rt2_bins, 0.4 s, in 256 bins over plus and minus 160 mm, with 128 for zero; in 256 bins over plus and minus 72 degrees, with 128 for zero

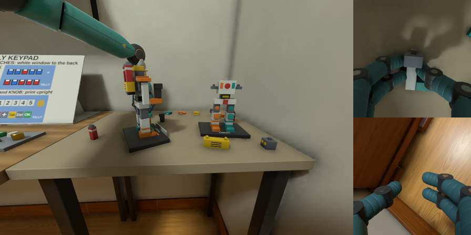R -127 -243 275, -62 -1 -78, 52 74 -42, 25, tips 0 -22 145, 12 21 147, -12 21 147. L 658 315 803, 18 0 -98, 12 -99 2, 10, tips 0 13 145, 12 -15 147, -12 -13 146. Base. Head 16 17. Camera 183 26 938, 92 27 -29, 28 -96 0

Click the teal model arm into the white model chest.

0 128 128 128 128 128 128 203 128 128 128 128 128 128 128 128 128 123 109 172 129 130 103 255 128 128 128 128 128 128 128 128 128 128 128 128 128 128
